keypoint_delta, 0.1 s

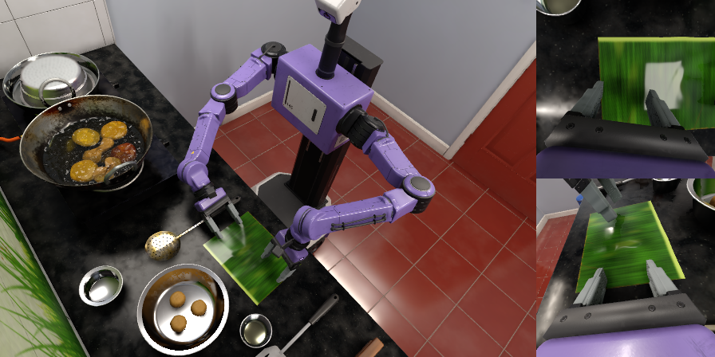R -9 1014 541, 59 54 -60, -71 0 -70, 70. L 134 1000 413, -35 91 -23, -54 1 84, 75. Camera 1033, 9 80 59, 99 -12 0

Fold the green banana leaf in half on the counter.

R500502499502502504496502498 L519513512461473477460474477
